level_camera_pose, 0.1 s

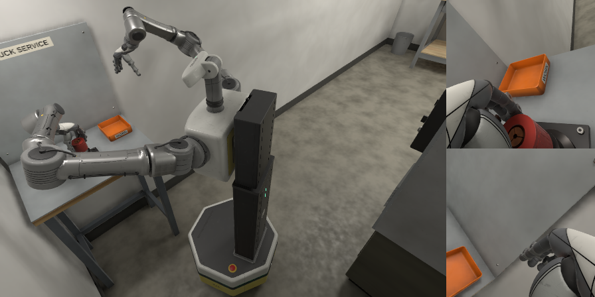R -492 561 1168, 0 100 0, -91 0 41, 104, tips 9 -10 133, 25 112 135, 7 113 135, -11 113 131. L -700 764 875, -1 100 -1, -14 -1 -99, 63, tips 12 -12 134, 25 -90 136, 7 -91 135, -11 -91 131. Base. Camera 1751, -3 68 73, 100 4 0
R377640542500600500409500541104t500500500i500500500m500500500r500500500 L325691469499600499486499401063t500500500i500500500m500500500r500500500 B500500500

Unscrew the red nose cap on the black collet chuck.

L325691469499600500441499419063m500499500
